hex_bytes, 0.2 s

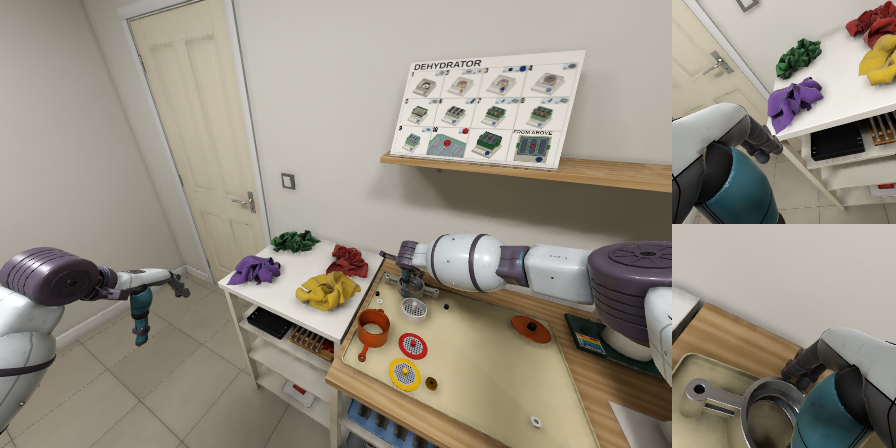R 304 635 689, 4 100 5, 64 -7 76, 103, tips 21 -1 153, 34 126 155, 9 120 154. L -443 472 405, 0 100 0, -7 0 -100, 119, tips 21 14 152, 30 -130 154, 6 -130 154. Base. Camera 684, 0 47 88, 100 0 0

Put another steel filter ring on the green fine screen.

80080080080080080050780D9367FC7F77698178007727F3800800800800800800000800800800800800800800800800800800800
